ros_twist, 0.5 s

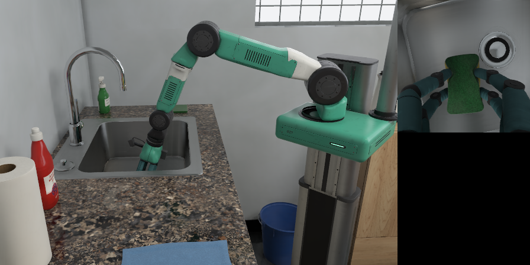R 388 -495 810, 17 -25 -95, -83 -55 0, 36, tips 18 -27 146, 18 25 146, -18 30 146, -18 -29 147. Camera 1153 463 1489, -69 -62 -38, -67 74 0

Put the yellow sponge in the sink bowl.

twist: {linear: {x: 0.000, y: 0.001, z: -0.074}, angular: {x: 0.00, y: 0.00, z: 0.00}}
gripper: {position: 0.024}
thumb: {thumb_x: 0.000, thumb_y: -0.003, thumb_z: 0.002}
index: {index_x: 0.000, index_y: 0.006, index_z: 0.002}
middle: {middle_x: 0.000, middle_y: 0.007, middle_z: 0.003}
ring: {ring_x: 0.000, ring_y: -0.005, ring_z: 0.000}
